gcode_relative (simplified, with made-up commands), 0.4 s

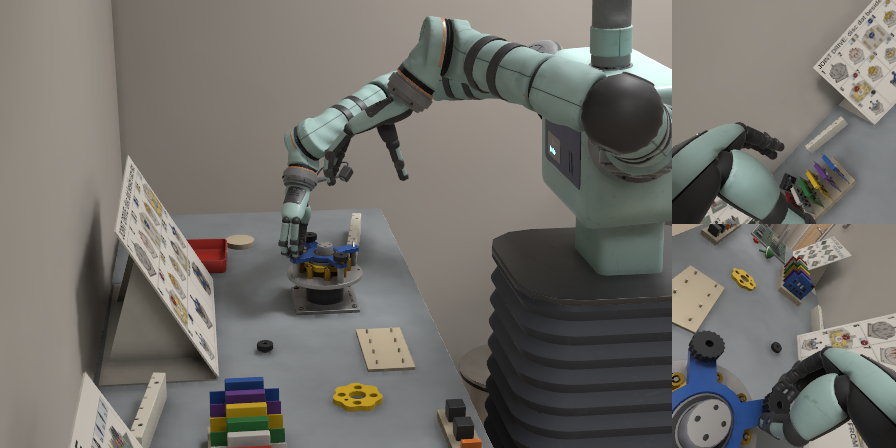R 499 -230 117, 0 -2 -100, 44 90 -2, 20, tips 14 23 104, 18 56 105, 3 56 105. L 436 240 404, 0 0 -100, -100 0 0, 81, tips 13 10 103, 18 -89 104, 3 -90 105. Base. Camera 643 1690 859, -11 -93 -34, -99 11 0

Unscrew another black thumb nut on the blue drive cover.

T1 G91 G1 X0.8 Y0.6 Z0.7 A0.4 B-0.4 C45.6 S6.2
T1 M100 (thumb) -0.6 -1.7 0.5
T1 M100 (index) -0.6 2.0 0.2
T1 M100 (middle) -0.4 1.1 0.0
T2 G91 G1 X0.1 Y-0.4 Z0.0
